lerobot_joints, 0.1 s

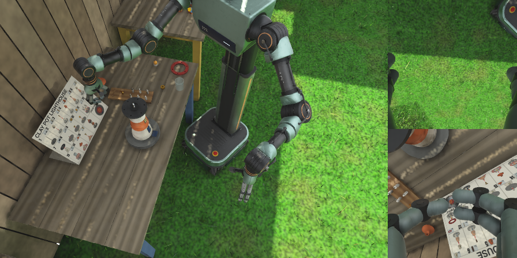R joints 52 4 50 3 -102 -4, 661 -278 344, 0 -1 -100, 100 2 0, 5, tips 0 -13 130, 12 8 131, -12 8 131. L joints 14 50 89 51 -103 33, 467 512 338, 1 -1 -100, -83 -56 0, 126, tips 0 79 143, 12 -78 144, -12 -78 144. Torso joints 881. Base. Camera 889 621 1444, -35 -35 -87, -71 70 0
{"right_j1.pos": 52.4, "right_j2.pos": 4.4, "right_j3.pos": 50.4, "right_j4.pos": 2.6, "right_j5.pos": -102.3, "right_j6.pos": -4.3, "right_grip.pos": 4, "right_thumb_x.pos": 0.0, "right_thumb_y.pos": -13.3, "right_thumb_z.pos": 129.9, "right_index_x.pos": 11.5, "right_index_y.pos": 8.2, "right_index_z.pos": 130.9, "right_middle_x.pos": -11.5, "right_middle_y.pos": 8.5, "right_middle_z.pos": 130.7, "left_j1.pos": 14.4, "left_j2.pos": 50.2, "left_j3.pos": 88.7, "left_j4.pos": 50.6, "left_j5.pos": -103.1, "left_j6.pos": 33.2, "left_grip.pos": 100, "left_thumb_x.pos": 0.0, "left_thumb_y.pos": 79.2, "left_thumb_z.pos": 142.9, "left_index_x.pos": 11.5, "left_index_y.pos": -78.0, "left_index_z.pos": 144.2, "left_middle_x.pos": -11.5, "left_middle_y.pos": -77.9, "left_middle_z.pos": 144.1, "t1.pos": 881.4, "forward.pos": 0.0, "left.pos": 0.0, "turn_left.pos": 0.0}

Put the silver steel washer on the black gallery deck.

{"right_j1.pos": 52.7, "right_j2.pos": 4.4, "right_j3.pos": 49.7, "right_j4.pos": 2.6, "right_j5.pos": -101.9, "right_j6.pos": -4.3, "right_grip.pos": 0, "right_thumb_x.pos": 0.0, "right_thumb_y.pos": -8.9, "right_thumb_z.pos": 127.5, "right_index_x.pos": 11.5, "right_index_y.pos": 5.8, "right_index_z.pos": 129.6, "right_middle_x.pos": -11.5, "right_middle_y.pos": 5.2, "right_middle_z.pos": 128.8, "left_j1.pos": 14.8, "left_j2.pos": 49.8, "left_j3.pos": 88.4, "left_j4.pos": 50.2, "left_j5.pos": -103.3, "left_j6.pos": 32.9, "left_grip.pos": 100, "left_thumb_x.pos": 0.0, "left_thumb_y.pos": 79.7, "left_thumb_z.pos": 142.9, "left_index_x.pos": 11.5, "left_index_y.pos": -77.6, "left_index_z.pos": 144.8, "left_middle_x.pos": -11.5, "left_middle_y.pos": -77.5, "left_middle_z.pos": 144.7, "t1.pos": 881.5, "forward.pos": -55.5, "left.pos": -11.2, "turn_left.pos": 4.5}
